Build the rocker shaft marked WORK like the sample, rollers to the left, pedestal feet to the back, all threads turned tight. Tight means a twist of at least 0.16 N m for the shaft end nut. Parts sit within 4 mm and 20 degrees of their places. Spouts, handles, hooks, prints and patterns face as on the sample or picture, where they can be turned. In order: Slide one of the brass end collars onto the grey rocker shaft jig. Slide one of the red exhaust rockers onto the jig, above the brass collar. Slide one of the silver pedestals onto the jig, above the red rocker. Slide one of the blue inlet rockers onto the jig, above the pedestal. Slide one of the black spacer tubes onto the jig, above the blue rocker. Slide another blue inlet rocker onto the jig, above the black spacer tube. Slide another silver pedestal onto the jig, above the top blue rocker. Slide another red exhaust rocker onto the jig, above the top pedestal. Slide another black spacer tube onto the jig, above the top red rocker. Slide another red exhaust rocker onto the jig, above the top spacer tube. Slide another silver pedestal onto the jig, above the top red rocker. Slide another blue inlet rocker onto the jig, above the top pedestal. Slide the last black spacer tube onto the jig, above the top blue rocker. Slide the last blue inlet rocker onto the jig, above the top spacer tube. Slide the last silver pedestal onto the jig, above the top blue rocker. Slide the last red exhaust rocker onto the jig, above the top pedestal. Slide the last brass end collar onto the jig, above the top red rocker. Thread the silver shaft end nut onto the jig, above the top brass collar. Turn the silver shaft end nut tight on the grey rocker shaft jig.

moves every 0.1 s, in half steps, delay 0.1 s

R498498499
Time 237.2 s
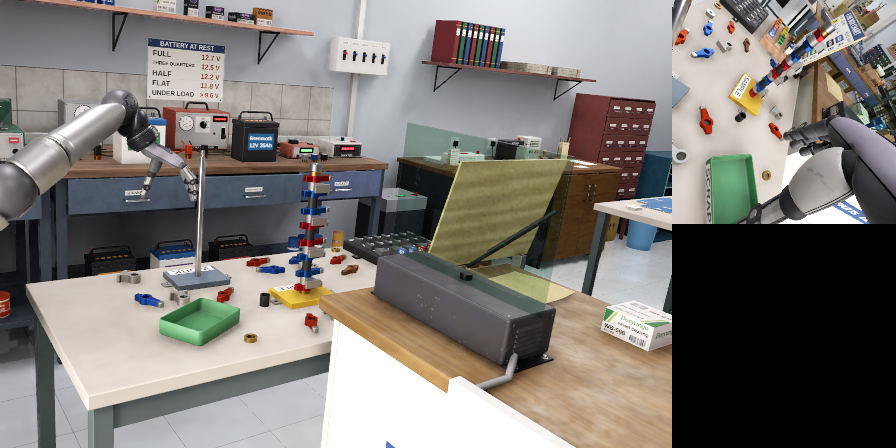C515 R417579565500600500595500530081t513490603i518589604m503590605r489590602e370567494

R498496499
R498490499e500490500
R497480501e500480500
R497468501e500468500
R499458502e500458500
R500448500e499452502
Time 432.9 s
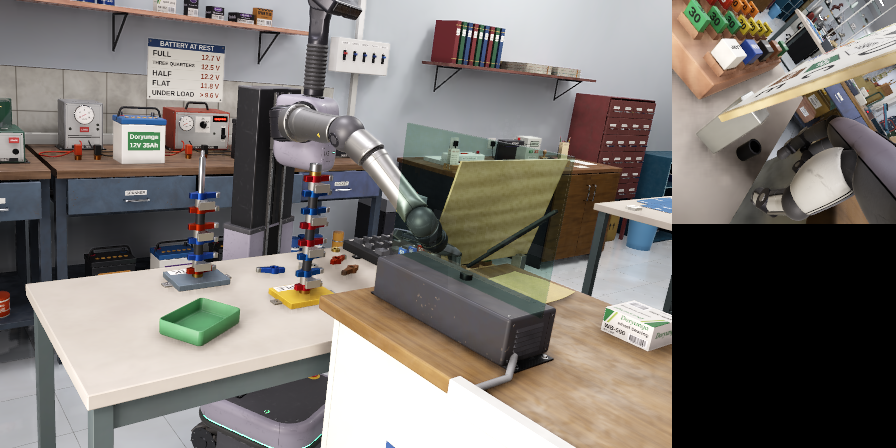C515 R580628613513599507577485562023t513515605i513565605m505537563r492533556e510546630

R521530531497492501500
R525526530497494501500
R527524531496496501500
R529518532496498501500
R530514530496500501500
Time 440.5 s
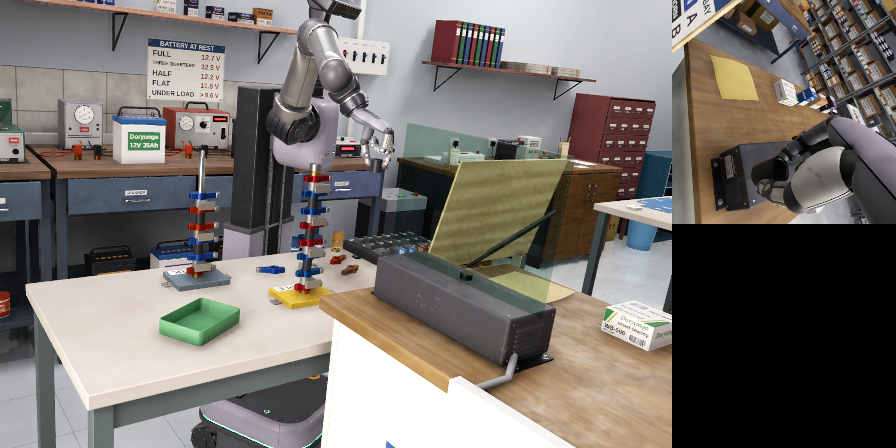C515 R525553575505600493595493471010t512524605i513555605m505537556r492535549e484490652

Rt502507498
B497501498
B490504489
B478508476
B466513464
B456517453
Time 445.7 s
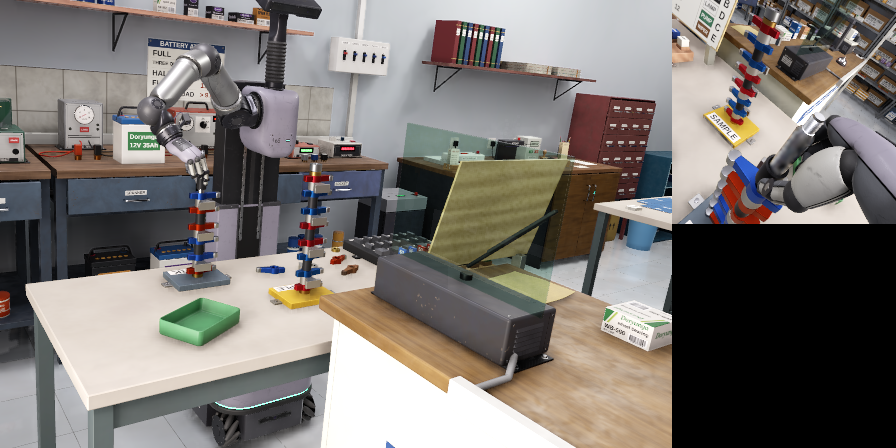C515 R422583623527593526574497432009t513524605i513556605m505537556r492535549e408512690

hold
hold
hold
R501498503503500503500t500505499i500495500
R501496503505500504500t500502500i500498500
R501494503t500499500i500501500
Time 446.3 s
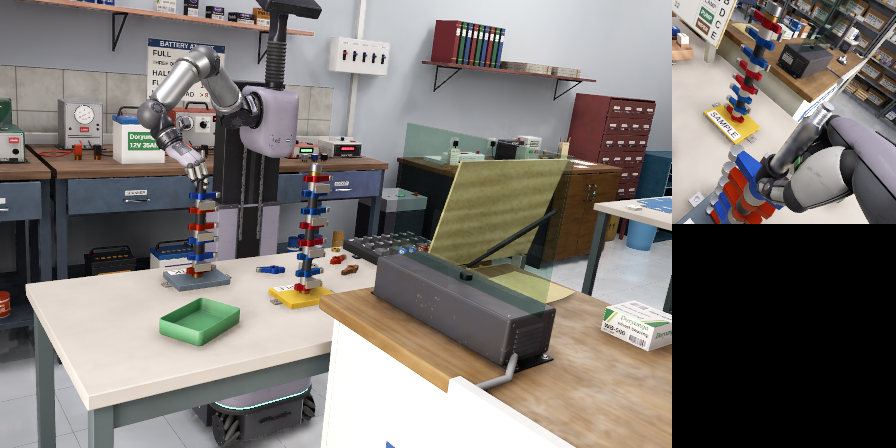C515 R422585623527593526574498432009t513524605i513556605m505537556r492535549e408513689

R501490503t500498500i500502499
R501480503t500497500i500503500
R498466499t500496500i500504500
R484456486t500487500i500512500m500500503r500499503
R465454475500498500500t500484500i500515500m500500504r500499504
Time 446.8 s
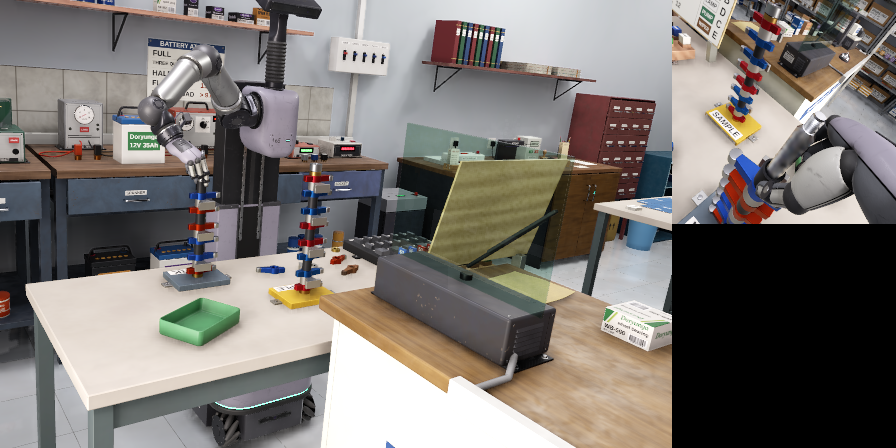C515 R422582622526593528574500432014t512521605i513559605m505537556r492535549e409512690

R438466490i500512500m500500505r500499504
R420484522503496497500r500499503
R424506564506494496500m500500502r500499502e460484522
R442526596506494494500m500500501r500500502e467466533
R473544609506494494500m500500501
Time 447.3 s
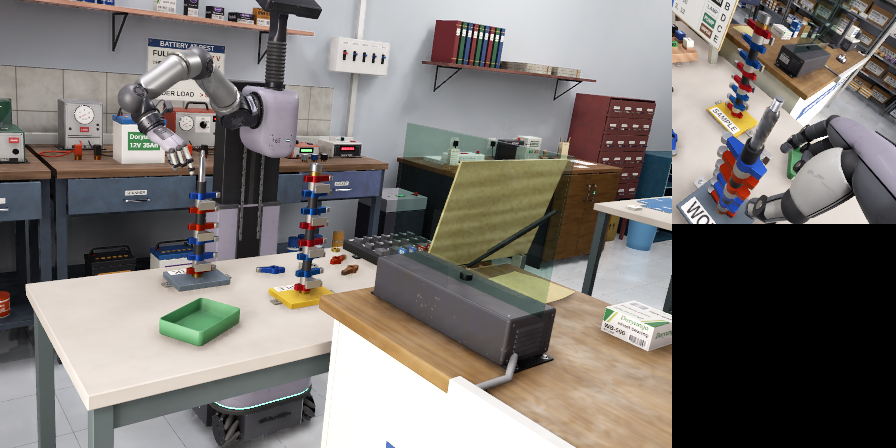C515 R410576623526592530575500434037t512506605i512573605m505537561r492534554e402514690

R501556611506494496500r500500501
R530566600505494498500
R554574585503494499500
R576576568500492500500e515490501
R590576551499492502500
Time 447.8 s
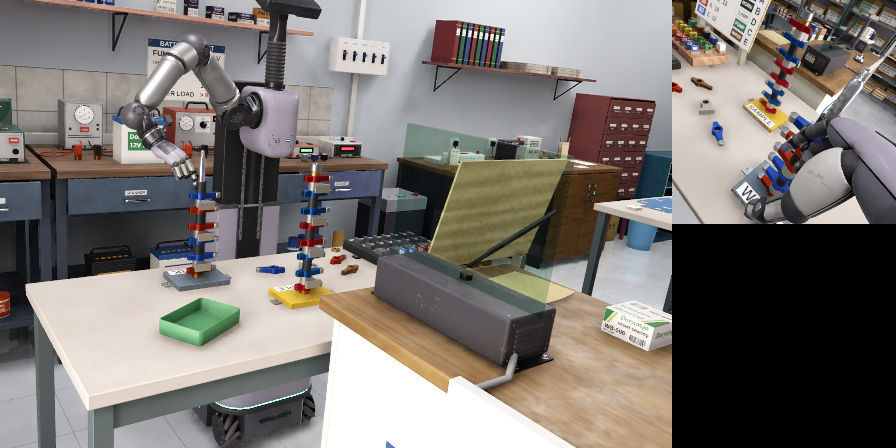C515 R410589645528590534578500437037t512505605i512573605m505537562r492534556e399505698

R599576538499492504500
R604576529497494503500
R604574523497496501500
R605574516500496500500
R607574511500498500500e526546463
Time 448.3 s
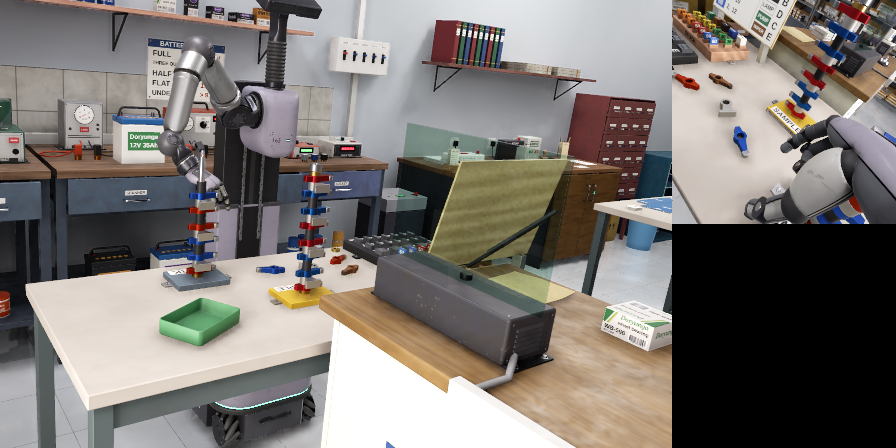C515 R431606654525591534581500441037t512505605i512573605m505537562r492534556e403508694

R606576506e531554460
R601576502
R596576500
R582570496
R567564492
